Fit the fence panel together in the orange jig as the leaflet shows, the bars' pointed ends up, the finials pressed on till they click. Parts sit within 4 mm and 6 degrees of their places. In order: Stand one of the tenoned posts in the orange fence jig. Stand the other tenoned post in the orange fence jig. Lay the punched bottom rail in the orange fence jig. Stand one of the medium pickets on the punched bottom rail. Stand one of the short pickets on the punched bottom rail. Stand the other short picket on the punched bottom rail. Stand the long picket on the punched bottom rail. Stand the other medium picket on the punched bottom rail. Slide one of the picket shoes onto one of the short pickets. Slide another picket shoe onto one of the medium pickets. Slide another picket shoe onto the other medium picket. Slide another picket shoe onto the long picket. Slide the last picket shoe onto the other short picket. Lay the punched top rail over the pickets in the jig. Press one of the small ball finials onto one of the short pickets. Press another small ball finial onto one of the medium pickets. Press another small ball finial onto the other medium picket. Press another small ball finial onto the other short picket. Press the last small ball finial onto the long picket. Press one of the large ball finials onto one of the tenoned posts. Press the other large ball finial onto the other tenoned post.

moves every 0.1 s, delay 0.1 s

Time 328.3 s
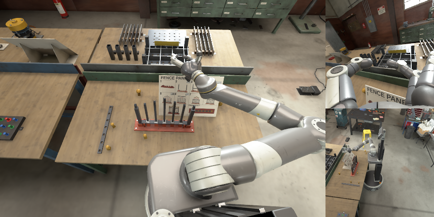C558 R520638424456506589585534540035t500469658i530625657m500528661r470623659e624619296 E490558

R440506494503471499500
R441507489502471498500
R443509483502471496500
R445511480501472494500
R446513477501473493500
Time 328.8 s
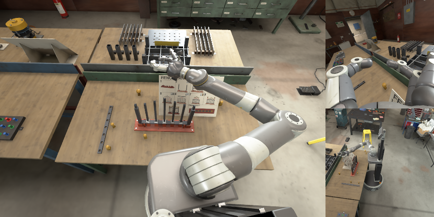C558 R486642417416505555554529579035t500469658i530625657m500528661r470623659e617633311 E490558

R445515475502473492500
R446516474502473490500
R448518472502474488500
R450521470502475487500
R452523468502477486500
